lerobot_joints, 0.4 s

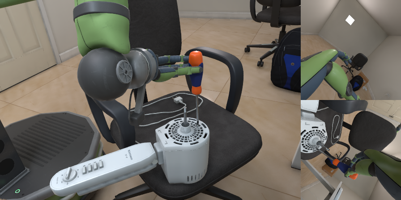R joints 100 66 -23 76 -96 -103 -80, 36 -807 768, 77 -62 -17, 58 78 -22, 21, tips 25 49 145, 22 87 145, 4 82 147. L joints -21 51 0 139 -4 -83 56, 532 -86 1014, 38 -88 -27, -92 -36 -12, 118, tips 15 27 141, 23 -110 144, 6 -110 144. Torso joints 524. Camera -432 -980 987, 72 47 -52, 50 -86 -10
{"right_j1.pos": 99.7, "right_j2.pos": 66.1, "right_j3.pos": -23.0, "right_j4.pos": 76.1, "right_j5.pos": -95.7, "right_j6.pos": -102.9, "right_j7.pos": -80.0, "right_grip.pos": 18, "right_thumb_x.pos": 25.4, "right_thumb_y.pos": 48.8, "right_thumb_z.pos": 145.4, "right_index_x.pos": 22.3, "right_index_y.pos": 86.7, "right_index_z.pos": 145.4, "right_middle_x.pos": 4.5, "right_middle_y.pos": 82.3, "right_middle_z.pos": 146.6, "left_j1.pos": -20.6, "left_j2.pos": 51.4, "left_j3.pos": 0.5, "left_j4.pos": 139.0, "left_j5.pos": -4.2, "left_j6.pos": -82.6, "left_j7.pos": 55.6, "left_grip.pos": 100, "left_thumb_x.pos": 15.1, "left_thumb_y.pos": 27.5, "left_thumb_z.pos": 140.9, "left_index_x.pos": 23.2, "left_index_y.pos": -110.2, "left_index_z.pos": 143.8, "left_middle_x.pos": 6.1, "left_middle_y.pos": -110.3, "left_middle_z.pos": 143.7, "t1.pos": 524.1}

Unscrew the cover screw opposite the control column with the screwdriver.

{"right_j1.pos": 99.2, "right_j2.pos": 65.6, "right_j3.pos": -23.1, "right_j4.pos": 77.5, "right_j5.pos": -95.2, "right_j6.pos": -101.3, "right_j7.pos": -80.9, "right_grip.pos": 5, "right_thumb_x.pos": 27.7, "right_thumb_y.pos": 88.6, "right_thumb_z.pos": 130.5, "right_index_x.pos": 23.1, "right_index_y.pos": 63.5, "right_index_z.pos": 141.8, "right_middle_x.pos": 6.0, "right_middle_y.pos": 66.1, "right_middle_z.pos": 142.1, "left_j1.pos": -20.7, "left_j2.pos": 51.3, "left_j3.pos": 0.5, "left_j4.pos": 139.0, "left_j5.pos": -4.1, "left_j6.pos": -82.5, "left_j7.pos": 55.6, "left_grip.pos": 100, "left_thumb_x.pos": 15.1, "left_thumb_y.pos": 27.5, "left_thumb_z.pos": 140.9, "left_index_x.pos": 23.2, "left_index_y.pos": -110.2, "left_index_z.pos": 143.8, "left_middle_x.pos": 6.1, "left_middle_y.pos": -110.3, "left_middle_z.pos": 143.7, "t1.pos": 523.5}
